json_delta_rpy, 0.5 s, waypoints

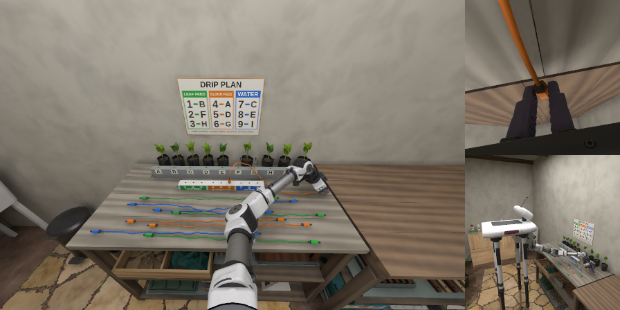R 805 -465 849, 5 -71 -71, 100 6 1, 15. Base. Head 0 34. Camera 258 0 1435, 82 0 -57, 0 -100 0

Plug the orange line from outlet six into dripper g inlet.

{"arm": {"position": {"x": 0.6, "y": 3.5, "z": 28.7}, "rotation": {"roll": 1.0, "pitch": -0.4, "yaw": -1.0}, "grip": 0.00}, "base": {"forward": 0.0, "left": -0.2, "turn_left": 0.0}, "head": {"pan": 0.1, "tilt": 0.1}}
